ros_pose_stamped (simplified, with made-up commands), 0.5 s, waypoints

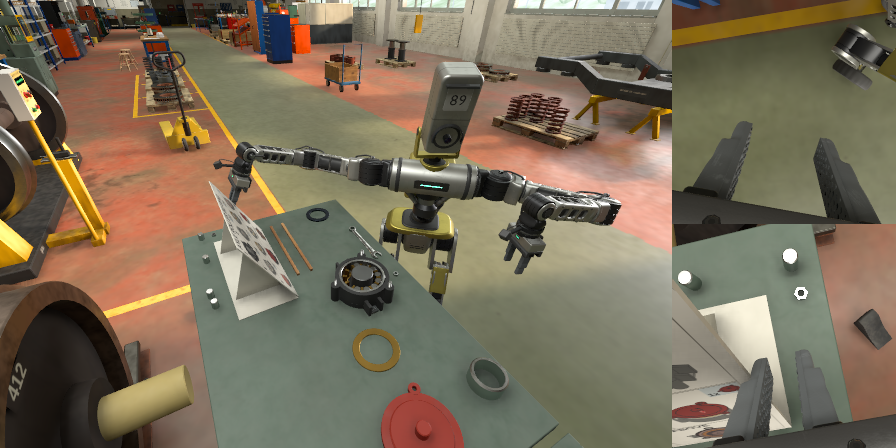R 224 -731 149, 28 -32 -91, -74 -67 1, 20. L 300 271 121, 0 1 -100, -94 -33 0, 50. Base. Camera 1127 -95 774, -79 -19 -58, -24 97 0
right_pose: {position: {x: 0.2236, y: -0.7308, z: 0.1486}, orientation: {x: 0.893, y: -0.394, z: 0.198, w: 0.090}}
right_gripper: {position: 0.0198}
left_pose: {position: {x: 0.2998, y: 0.2714, z: 0.1208}, orientation: {x: -0.816, y: 0.578, z: 0.002, w: 0.003}}
left_gripper: {position: 0.0499}
base: {forward: 0.0000, left: 0.0000, turn_left: 0.000}

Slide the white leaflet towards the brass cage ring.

right_pose: {position: {x: 0.2578, y: -0.6994, z: 0.1485}, orientation: {x: 0.896, y: -0.390, z: 0.197, w: 0.084}}
right_gripper: {position: 0.0200}
left_pose: {position: {x: 0.2998, y: 0.2713, z: 0.1208}, orientation: {x: -0.817, y: 0.577, z: 0.002, w: 0.003}}
